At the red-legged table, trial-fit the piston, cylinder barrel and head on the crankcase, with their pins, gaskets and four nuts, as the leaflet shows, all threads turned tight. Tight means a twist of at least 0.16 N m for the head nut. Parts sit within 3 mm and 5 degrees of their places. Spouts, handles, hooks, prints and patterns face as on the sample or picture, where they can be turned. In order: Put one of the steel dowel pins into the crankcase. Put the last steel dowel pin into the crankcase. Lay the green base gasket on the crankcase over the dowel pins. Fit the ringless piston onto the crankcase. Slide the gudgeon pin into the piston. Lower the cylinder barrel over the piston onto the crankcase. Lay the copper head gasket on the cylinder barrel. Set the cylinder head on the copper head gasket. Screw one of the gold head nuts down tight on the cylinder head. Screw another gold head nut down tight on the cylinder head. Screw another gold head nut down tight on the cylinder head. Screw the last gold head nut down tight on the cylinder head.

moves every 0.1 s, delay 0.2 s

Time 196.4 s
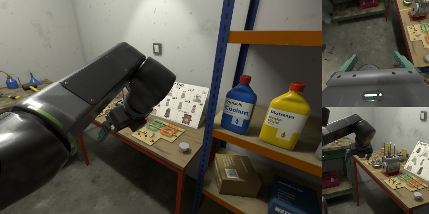C525 R467571349450578538564504577110e457522242 E464526

hold
R499497500
R499491500e500491500
R500483500e500482500
R500477501e500478500
R500475501e500479500
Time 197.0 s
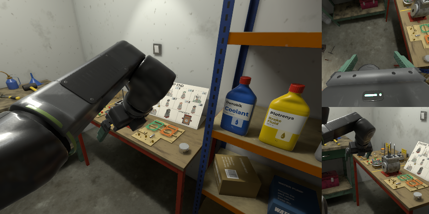C525 R467571349449578538564504577110e457523242 E464526

R499477500e500479500
R499479500e500479500
R499479500e500479500
R500482500e500479500
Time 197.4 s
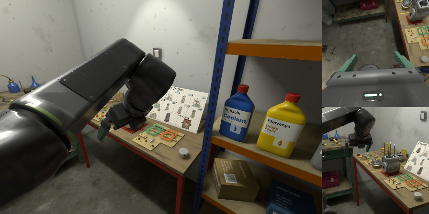C525 R467569349450578538564504577110e457522242 E464526

R500490500e500483500
hold
hold
hold
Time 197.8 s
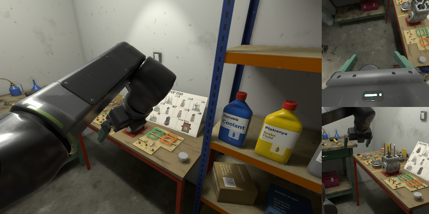C525 R467571349449578538564504577110e457522242 E464526

hold
hold
B501501498
B506502493
B512504486
